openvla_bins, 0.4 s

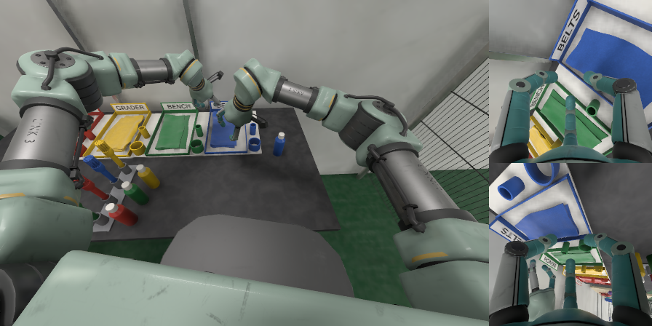R -49 -129 611, -29 29 91, -78 48 -40, 48, tips 0 -32 147, 28 16 146, -28 16 147. L -160 -278 728, 6 3 100, 88 46 -6, 47, tips 0 32 146, 27 -16 146, -27 -16 146. Base. Head 8 52. Camera 1384, 0 -61 -79

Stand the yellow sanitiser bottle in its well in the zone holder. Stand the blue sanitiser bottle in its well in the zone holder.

167 125 126 113 133 107 96 128 126 128 129 129 128 127 129 128 105 153 100 106 129 138 93 128 130 128 129 128 128 126 127 128 128 128 128 128 128
